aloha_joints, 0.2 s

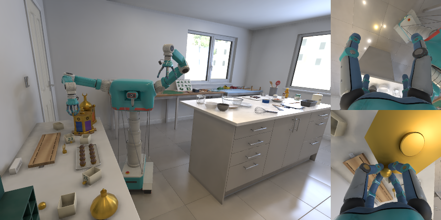R joints 85 87 -82 105 -78 82 168, 438 -411 173, 0 0 -100, 69 72 0, 19, tips 0 -16 123, 16 0 123, 0 17 123, -16 0 123. L joints 137 77 -95 88 -50 114 -47, 378 318 483, 0 0 -100, 0 -100 0, 126, tips 0 73 123, 73 0 123, 0 -73 123, -73 0 123. Torso joints 416. Base. Camera 1714 241 577, -96 5 -27, 4 100 4
[2.396, 1.344, -1.652, 1.534, -0.879, 1.985, -0.819, 1.00, 0.000, 0.073, 0.123, 0.073, 0.000, 0.123, 0.000, -0.073, 0.123, -0.073, 0.000, 0.123, 1.480, 1.518, -1.435, 1.826, -1.358, 1.424, 2.933, 0.15, 0.000, -0.016, 0.123, 0.016, 0.000, 0.123, 0.000, 0.017, 0.123, -0.016, 0.000, 0.123, 0.416, 0.000, 0.000, 0.000]

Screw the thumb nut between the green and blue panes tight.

[2.396, 1.344, -1.652, 1.534, -0.879, 1.985, -0.819, 1.00, 0.000, 0.073, 0.123, 0.073, 0.000, 0.123, 0.000, -0.073, 0.123, -0.073, 0.000, 0.123, 1.479, 1.518, -1.435, 1.826, -1.358, 1.424, 2.927, 0.03, 0.000, -0.008, 0.119, 0.005, 0.000, 0.117, 0.000, 0.004, 0.117, -0.004, 0.000, 0.117, 0.416, 0.000, 0.000, 0.000]
